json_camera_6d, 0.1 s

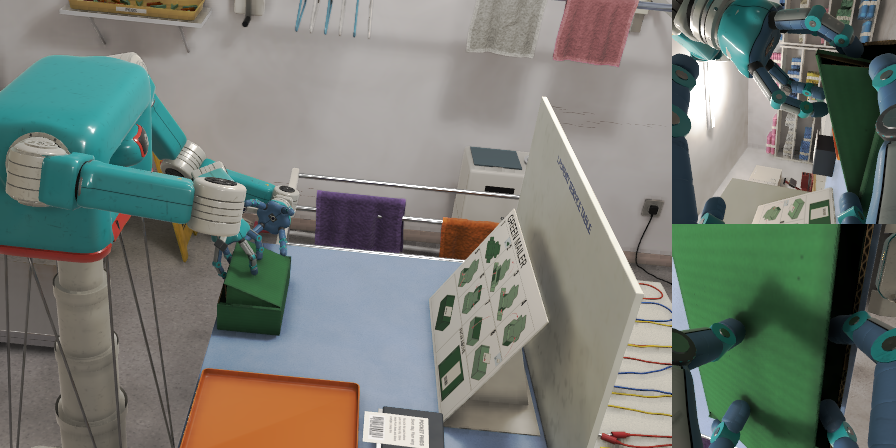R -206 91 1827, 26 85 46, -65 -20 73, 70, tips 0 -41 123, 43 0 123, 0 43 123, -44 0 123. L -162 10 1917, -14 31 -94, -81 51 29, 126, tips 0 73 123, 73 0 123, 0 -73 123, -70 0 125. Base. Camera 1087, 9 -87 -49
{"right": {"position": [-0.206, 0.091, 1.827], "rotation": [-0.715, 0.488, -0.500, -0.651, -0.204, 0.731], "gripper": 0.070, "thumb": [0.000, -0.041, 0.123], "index": [0.043, 0.000, 0.123], "middle": [0.000, 0.043, 0.123], "ring": [-0.044, 0.000, 0.123]}, "left": {"position": [-0.162, 0.010, 1.917], "rotation": [-0.570, -0.801, -0.184, -0.810, 0.510, 0.289], "gripper": 0.126, "thumb": [0.000, 0.073, 0.123], "index": [0.073, 0.000, 0.123], "middle": [0.000, -0.073, 0.123], "ring": [-0.070, 0.000, 0.125]}, "base": [0.000, 0.000, 0.000]}

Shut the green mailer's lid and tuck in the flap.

{"right": {"position": [-0.209, 0.093, 1.827], "rotation": [-0.726, 0.446, -0.524, -0.661, -0.240, 0.711], "gripper": 0.070, "thumb": [0.000, -0.041, 0.123], "index": [0.042, 0.000, 0.123], "middle": [0.000, 0.042, 0.123], "ring": [-0.041, 0.000, 0.123]}, "left": {"position": [-0.161, 0.019, 1.921], "rotation": [-0.547, -0.812, -0.205, -0.826, 0.484, 0.289], "gripper": 0.126, "thumb": [0.000, 0.072, 0.123], "index": [0.073, 0.000, 0.123], "middle": [0.000, -0.073, 0.123], "ring": [-0.102, 0.000, 0.102]}, "base": [0.000, 0.000, 0.000]}
